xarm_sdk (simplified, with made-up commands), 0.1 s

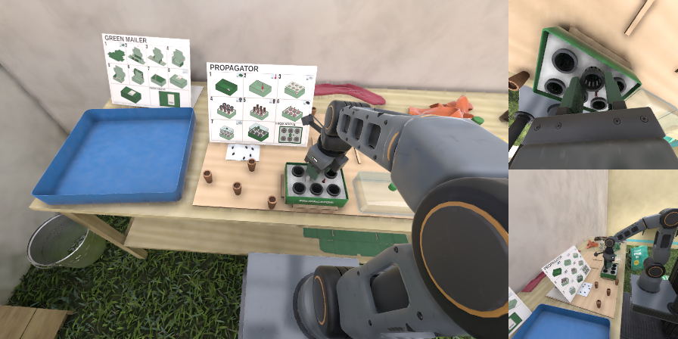R 373 15 75, 7 5 -100, 64 -77 0, 35. Base. Camera 13 171 553, 59 3 -81, 6 -100 0
arm.set_servo_cartesian([372.6, 14.5, 74.8, 179.8, -5.0, 39.7])
arm.set_gripper_position(319)
base.move(0.0, 0.0, 0.0)

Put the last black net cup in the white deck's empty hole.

arm.set_servo_cartesian([372.7, 14.1, 74.4, 179.8, -5.0, 39.7])
arm.set_gripper_position(364)
